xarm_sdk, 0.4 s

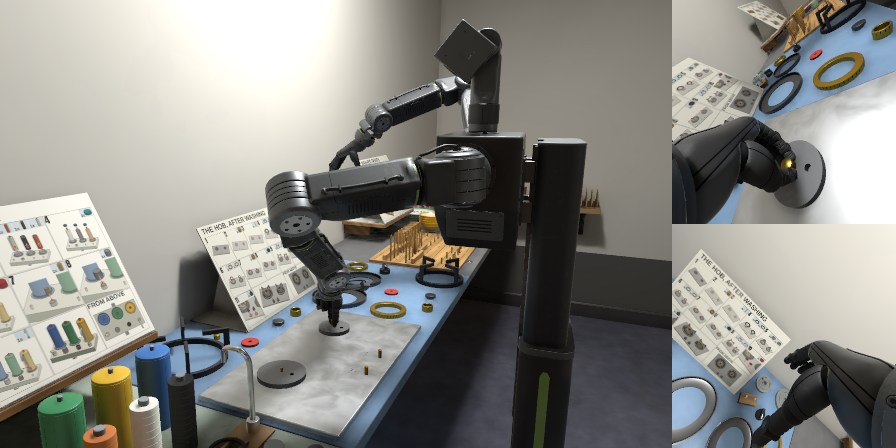R 479 -305 368, 0 0 -100, 100 0 0, 81, tips 13 -10 103, 18 89 104, 3 89 105, -11 90 102, -24 88 86. L 390 29 37, 0 -6 -100, -48 88 -6, 7, tips 11 -29 104, 20 -47 105, 5 -49 105, -9 -36 47, -18 -35 43. Base. Camera -53 1158 555, 35 -91 -21, -93 -36 0
right.set_servo_cartesian([479.4, -304.9, 367.9, -179.9, 0.0, 90.0])
right.set_gripper_position(850)
right.move_thumb(12.5, -10.3, 103.3)
right.move_index(17.8, 89.0, 104.3)
right.move_middle(3.3, 89.5, 105.3)
right.move_ring(-10.6, 89.9, 102.2)
right.move_little(-23.7, 87.8, 85.8)
left.set_servo_cartesian([390.0, 28.6, 37.0, -176.7, -1.6, -151.6])
left.set_gripper_position(71)
left.move_thumb(11.5, -28.7, 104.2)
left.move_index(19.8, -47.2, 105.0)
left.move_middle(4.7, -48.8, 105.0)
left.move_ring(-8.7, -36.0, 46.6)
left.move_little(-18.3, -35.1, 42.6)
base.move(0.0, 0.0, 0.0)

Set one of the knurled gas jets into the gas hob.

right.set_servo_cartesian([479.7, -305.8, 367.5, -179.9, 0.0, 90.0])
left.set_servo_cartesian([390.5, 29.2, 37.8, -176.6, 1.5, -207.9])
left.set_gripper_position(0)
left.move_thumb(14.1, -44.3, 99.1)
left.move_index(17.3, -37.9, 101.4)
left.move_middle(4.7, -42.9, 102.4)
left.move_ring(-8.8, -36.2, 46.3)
left.move_little(-18.0, -35.1, 42.6)
